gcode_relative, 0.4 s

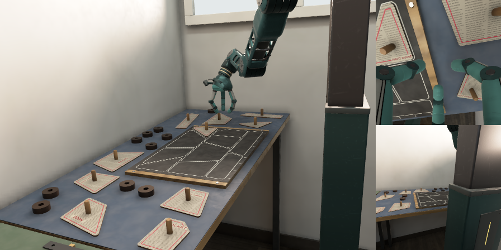R 381 -404 911, 1 0 -100, -70 -71 -1, 48, tips 0 -32 152, 28 16 152, -28 16 152. Base. Camera -77 1104 1287, 38 -89 -27, -93 -37 -6

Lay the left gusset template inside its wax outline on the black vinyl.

G91 G1 X-76.2 Y-47.5 Z-3.3 A0.1 B0.4 C-12.8 S47.5
